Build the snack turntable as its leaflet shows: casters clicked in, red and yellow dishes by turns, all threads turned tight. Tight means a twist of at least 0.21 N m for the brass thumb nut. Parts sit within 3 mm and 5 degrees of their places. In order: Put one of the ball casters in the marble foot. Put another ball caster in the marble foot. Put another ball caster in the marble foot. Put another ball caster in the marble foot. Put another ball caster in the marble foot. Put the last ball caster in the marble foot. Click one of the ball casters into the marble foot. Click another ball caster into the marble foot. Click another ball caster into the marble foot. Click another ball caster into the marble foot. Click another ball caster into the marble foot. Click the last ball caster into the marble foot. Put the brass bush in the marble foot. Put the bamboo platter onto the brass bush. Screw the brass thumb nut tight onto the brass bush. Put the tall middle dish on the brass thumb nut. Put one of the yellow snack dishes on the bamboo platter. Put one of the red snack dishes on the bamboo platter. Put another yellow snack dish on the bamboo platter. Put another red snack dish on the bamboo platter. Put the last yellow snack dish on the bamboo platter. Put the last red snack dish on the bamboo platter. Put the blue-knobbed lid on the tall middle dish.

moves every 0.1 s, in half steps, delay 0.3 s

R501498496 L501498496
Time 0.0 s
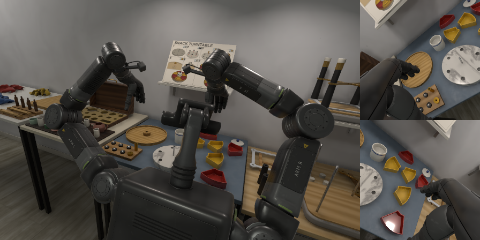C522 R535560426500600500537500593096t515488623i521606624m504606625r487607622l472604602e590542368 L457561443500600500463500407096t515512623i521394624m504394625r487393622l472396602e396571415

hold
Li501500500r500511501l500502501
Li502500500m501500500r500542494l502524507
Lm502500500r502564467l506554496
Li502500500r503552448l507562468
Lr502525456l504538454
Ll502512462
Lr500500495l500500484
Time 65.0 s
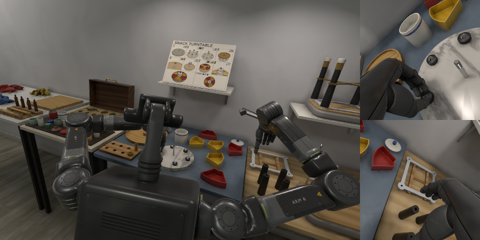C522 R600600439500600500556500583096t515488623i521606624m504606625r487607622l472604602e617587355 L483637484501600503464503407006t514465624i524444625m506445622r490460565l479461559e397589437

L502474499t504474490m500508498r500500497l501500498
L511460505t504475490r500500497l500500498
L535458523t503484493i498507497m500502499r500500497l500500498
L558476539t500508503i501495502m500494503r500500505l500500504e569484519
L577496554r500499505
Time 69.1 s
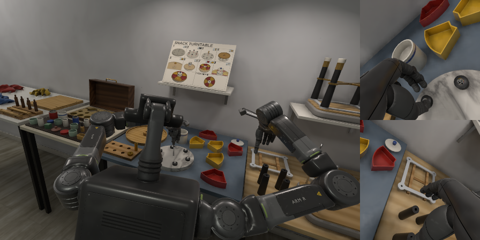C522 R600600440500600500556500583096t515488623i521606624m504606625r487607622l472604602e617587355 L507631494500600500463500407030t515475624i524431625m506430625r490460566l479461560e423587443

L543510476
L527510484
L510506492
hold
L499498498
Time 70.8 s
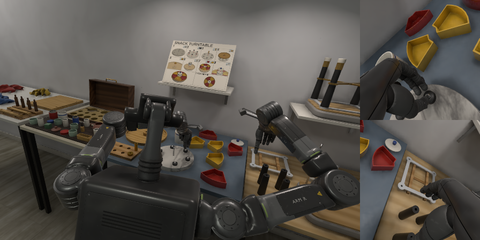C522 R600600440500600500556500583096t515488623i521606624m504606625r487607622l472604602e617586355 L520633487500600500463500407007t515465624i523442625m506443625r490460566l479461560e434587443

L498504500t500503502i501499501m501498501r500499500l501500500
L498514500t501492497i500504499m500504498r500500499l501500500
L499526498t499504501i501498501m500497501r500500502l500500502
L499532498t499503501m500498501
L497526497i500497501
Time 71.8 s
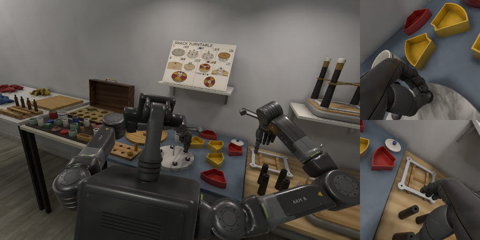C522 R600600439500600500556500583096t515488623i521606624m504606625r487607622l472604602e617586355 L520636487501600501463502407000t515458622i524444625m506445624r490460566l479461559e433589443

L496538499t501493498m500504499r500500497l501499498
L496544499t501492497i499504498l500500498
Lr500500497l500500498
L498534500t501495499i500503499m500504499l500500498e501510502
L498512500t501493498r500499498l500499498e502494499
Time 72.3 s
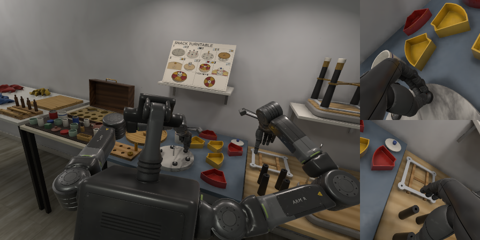C522 R600600439500600500556500583096t515488623i521606624m504606625r487607622l472604602e617586355 L520636487501600502463502407000t515458622i523446625m506445624r490460561l479460556e433590443

L499490496t501492498i500503499
L498474491t501491497i499504499m499505498r499499499l500499499
L500462473t501492497i499503499r499499499l500499499
L502462441t499507502i500496501m500496501r500500503l500501503
L505476415m501496502r500501504l501503505
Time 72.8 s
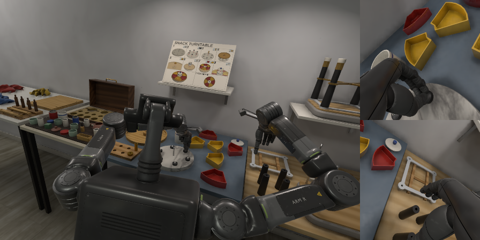C522 R600601440500600500556500583096t515488623i521606624m504606625r487607622l472604602e617587355 L520636487500600500463500407000t516457622i523447624m506446624r490459559l479460553e434588443

L506498401l501502506e497482495
L507514413t500503501r500500502e505490497
L504526441498498500500r500500502l500499503e506500500
L501534471r500500502l500500501
L498536491r500500502l500500501
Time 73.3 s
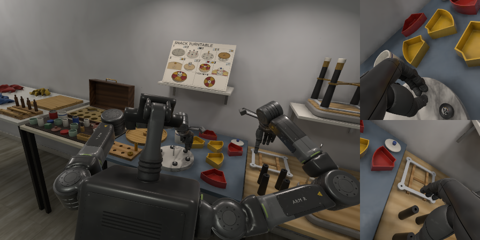C522 R600600439500600500556500583096t515488623i521606624m504606625r487607622l472604602e617586355 L522631471500600501463501407003t515462624i523443625m506444625r490460562l479462558e432583442

L499532498r500500502
L499522498r500500502
Lm500498502
Lt501497499i500501499m500499501
Lt501493498i500503499m500501500r500500498l500499498
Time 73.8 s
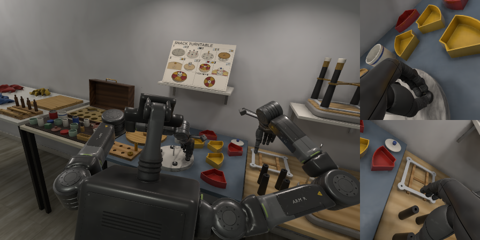C522 R599600439500600500556500583096t515488623i521606624m504606625r487607622l472604602e617586355 L522636466501600501464501407005t515464624i523443625m506445624r490460565l479461560e433585442

L497522497r500500497
L497528497l501500497
L497536497r500499498l501500498
L497538497m500500501
Lt501492498m500501501
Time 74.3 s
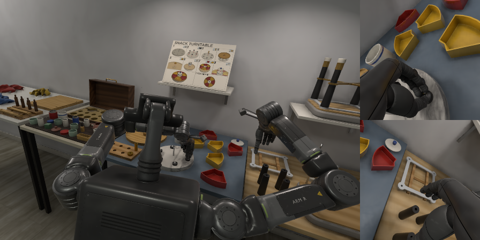C522 R600600439500600500556500583096t515488623i521606624m504606625r487607622l472604602e617586355 L523636466501600501464501407004t514463624i524445625m506445623r490460564l478460558e433585442

L499520498
L497498497t502490497i499503499m500502500r500500498l500499499
L493480496
L488464491l500499498e489474493
L466460473t500499500i500501500m500500501l500500499
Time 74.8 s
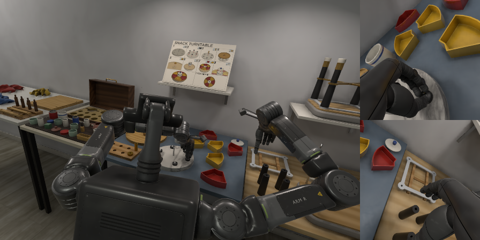C522 R600600439500600500556500583096t515488623i521606624m504606625r487607622l472604602e617586355 L523636466501600501464501407003t514463624i524444625m506445623r490459562l479460556e433585442

L441468455t499507502i501497501m500497502r500501505l500501505
L421490443l501502504
L417506442
L437522456t500502501l500500501
L467530475
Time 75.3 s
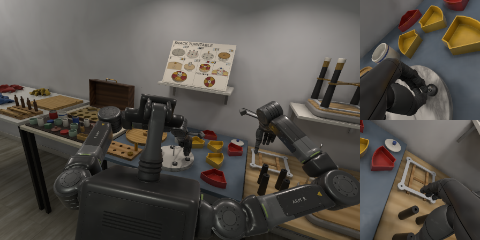C522 R600600439500600501556500583096t515488623i521606624m504606625r487607622l472604602e617586355 L515630461500600500464501407000t515459623i523445625m506444625r490460563l479460557e424580441

L488534491
L497534497
L496524499
L497518497
Lm500499502
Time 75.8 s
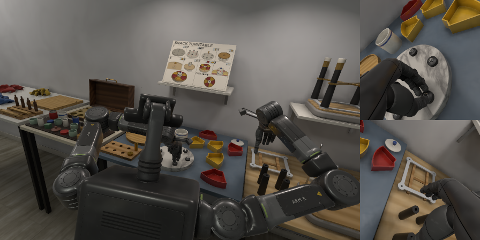C522 R600600440500600500556500583096t515488623i521606624m504606625r487607622l472604602e617586355 L505636454501600501464501407004t515463624i524443625m506444624r490460566l479461559e417583441

Lm500499503
hold
L497520497m501498503e501506502
L497528497t501498499m501497503e503508503
L497534497t501497499m501496504
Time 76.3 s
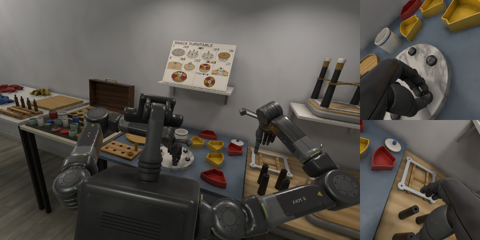C522 R600600440500600500556500583096t515488623i521606624m504606625r487607622l472604602e617586355 L506636454501600501464501407005t515464625i524443625m506445624r490460566l479461559e417584441

hold
L497524495m500495504
L495506495t501491498i499503499m500499501r500500499l500500499
L495488497m500500501r500499498l500500498
L490472500r500500497l500500497
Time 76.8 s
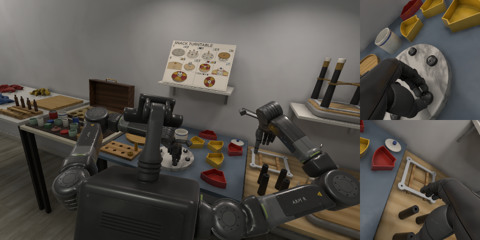C522 R599600439500600500556500583096t515488623i521606624m504606625r487607622l472604602e617586355 L505636454501600502464502407006t515465625i524443625m506446623r490460566l479461559e417583441

L476462506m500502500
L448466518t499505501i501498501m500498501r500500502l500500502e446486485
L422480530r500500502l500500502
L408498539
L417516535t500502501r500500501l501500501
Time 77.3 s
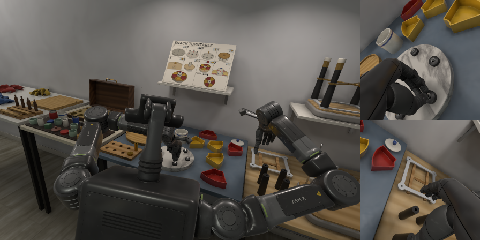C522 R600600440500600500556500583096t515488623i521606624m504606625r487607622l472604602e617586355 L503632455500600500464500407000t516457623i523446624m506446624r490460563l478461557e412581439

L445528523
L475532510
L494534500
L498528500
hold
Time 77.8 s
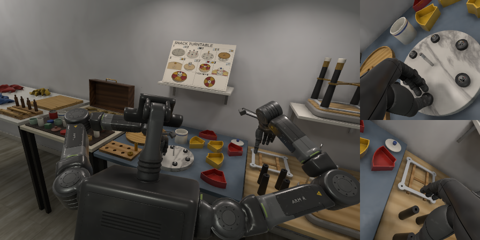C522 R599600440500600500556500583096t515488623i521606624m504606625r487607622l472604602e617586355 L486634462500600500464500407004t515463624i524444625m506443625r490460566l479461559e397586436

hold
Lm500498502
hold
L497518497t500498499m500497503
L497524497
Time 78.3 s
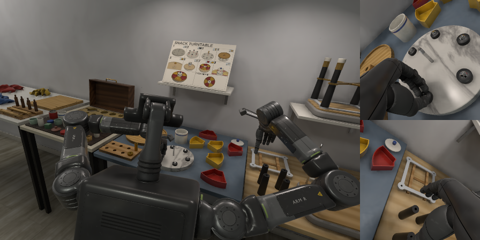C522 R600600439500600500556500583096t515488623i521606624m504606625r487607622l472604602e617586355 L486636462501600501464501407004t515464625i524444625m506445624r490460566l479461559e397587436

L497530497m501497504
L497532495t500497499m501496504
hold
L495516495t500496499m501494505
L495498495t500495499e500490498
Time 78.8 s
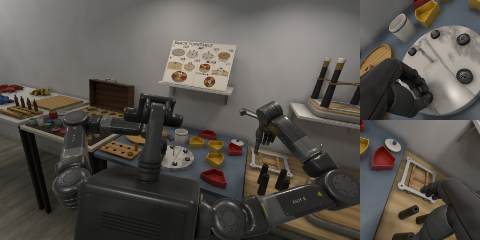C522 R600600439500600500556500583096t515488623i521606624m504606625r487607622l472604602e617586355 L486636463501600502464502407005t515465624i524444625m506446623r490460566l479461559e397587436

L497482495m500494505
L497472495m500493504
L499472498t500500501
Lt500502501m500502498
L499494498m500504497
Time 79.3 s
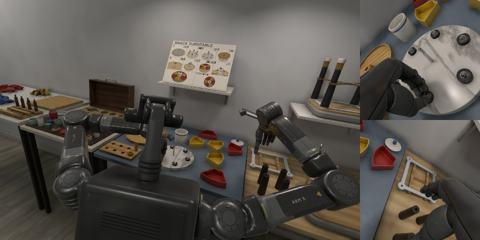C522 R600601440500600500556500583096t515488623i521606624m504606625r487607622l472604602e617587355 L486635462500600500464500407003t515461624i524444625m507442628r490460566l479461559e397585436

Lm500504497
hold
L491494502t500505500i500496500m500497500
L476484513t500510500i500490500m500491500
L452474527t500515500i500485500m500486500
